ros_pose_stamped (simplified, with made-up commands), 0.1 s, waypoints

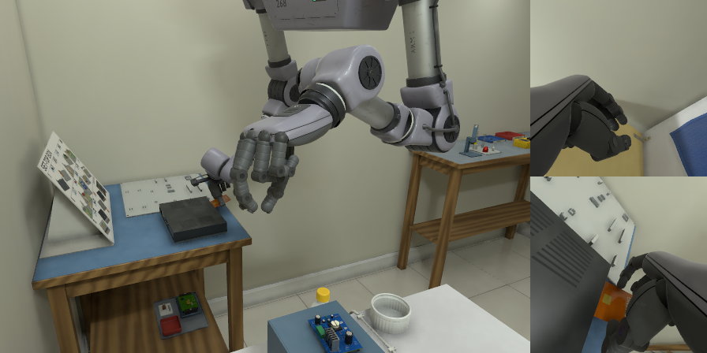R 73 -392 24, -25 3 -97, -33 -94 5, 30, tips 15 16 109, 24 78 110, 5 45 63, -12 43 56, -28 41 51. L 437 314 372, 35 14 -93, -94 10 -33, 14, tips 15 -32 124, 22 -62 125, 5 -61 126, -11 -40 66, -27 -37 60. Base. Camera 702 666 566, -58 -74 -34, -79 62 1
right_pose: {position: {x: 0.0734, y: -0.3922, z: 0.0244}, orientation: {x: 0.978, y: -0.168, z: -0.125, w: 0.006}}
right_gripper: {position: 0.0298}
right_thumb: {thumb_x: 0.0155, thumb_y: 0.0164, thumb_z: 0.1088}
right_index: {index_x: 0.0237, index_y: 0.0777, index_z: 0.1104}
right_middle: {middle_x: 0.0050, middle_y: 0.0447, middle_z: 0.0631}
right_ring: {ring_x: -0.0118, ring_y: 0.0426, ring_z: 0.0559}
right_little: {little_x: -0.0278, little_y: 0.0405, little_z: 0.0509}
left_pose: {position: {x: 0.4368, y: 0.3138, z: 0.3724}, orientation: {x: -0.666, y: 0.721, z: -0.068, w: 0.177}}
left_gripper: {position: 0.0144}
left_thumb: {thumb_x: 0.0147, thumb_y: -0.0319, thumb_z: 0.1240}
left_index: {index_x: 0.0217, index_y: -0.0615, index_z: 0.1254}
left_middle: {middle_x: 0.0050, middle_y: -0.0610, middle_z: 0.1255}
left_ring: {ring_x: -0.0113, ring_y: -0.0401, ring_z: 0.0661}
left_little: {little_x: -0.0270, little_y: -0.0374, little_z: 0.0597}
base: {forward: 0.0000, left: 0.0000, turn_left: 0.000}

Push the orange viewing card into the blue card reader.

right_pose: {position: {x: 0.0758, y: -0.3921, z: 0.0192}, orientation: {x: 0.983, y: -0.169, z: -0.070, w: 0.007}}
right_gripper: {position: 0.0148}
right_thumb: {thumb_x: 0.0165, thumb_y: 0.0233, thumb_z: 0.1075}
right_index: {index_x: 0.0227, index_y: 0.0704, index_z: 0.1085}
right_middle: {middle_x: 0.0050, middle_y: 0.0447, middle_z: 0.0636}
right_ring: {ring_x: -0.0116, ring_y: 0.0429, ring_z: 0.0565}
right_little: {little_x: -0.0276, little_y: 0.0406, little_z: 0.0508}
left_pose: {position: {x: 0.4367, y: 0.3141, z: 0.3724}, orientation: {x: -0.667, y: 0.721, z: -0.068, w: 0.176}}
left_gripper: {position: 0.0145}
left_thumb: {thumb_x: 0.0140, thumb_y: -0.0304, thumb_z: 0.1242}
left_index: {index_x: 0.0218, index_y: -0.0615, index_z: 0.1254}
left_middle: {middle_x: 0.0050, middle_y: -0.0608, middle_z: 0.1256}
left_ring: {ring_x: -0.0115, ring_y: -0.0400, ring_z: 0.0660}
left_little: {little_x: -0.0273, little_y: -0.0373, little_z: 0.0595}
base: {forward: 0.0001, left: 0.0000, turn_left: 0.000}
